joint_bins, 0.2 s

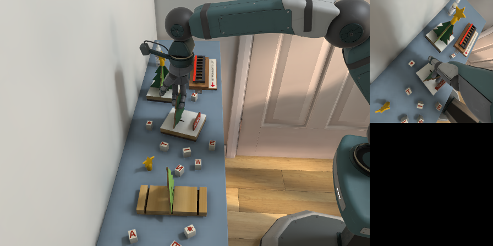R joints -1 29 73 78 86, 625 45 109, -5 60 -80, 7 -80 -60, 0, tips 65 96 79, 24 81 105, 3 84 111. Torso joints 490. Base. Camera 428 680 660, 19 -71 -67, -97 -25 -1

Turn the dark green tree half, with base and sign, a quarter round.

128 127 129 129 94 0 128 128 128 127 128 128 128 128 128 128 128 128 128
